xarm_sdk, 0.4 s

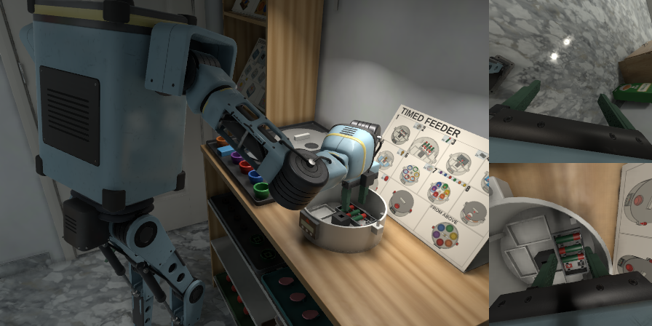R 302 -568 853, 0 -1 -100, 91 -42 0, 52. L -17 321 458, -62 17 -76, -26 87 41, 110. Base. Camera -585 -829 1454, 71 52 -47, 58 -81 -1
right.set_servo_cartesian([302.4, -567.6, 852.7, 179.8, 0.3, 65.5])
right.set_gripper_position(403)
left.set_servo_cartesian([-16.8, 320.6, 458.1, 151.8, -30.0, -148.2])
left.set_gripper_position(850)
base.move(0.0, 0.0, 0.0)

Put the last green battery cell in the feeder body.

right.set_servo_cartesian([304.4, -558.0, 919.0, 179.8, -0.2, 73.8])
left.set_servo_cartesian([-16.8, 320.9, 457.9, 151.8, -30.0, -148.2])
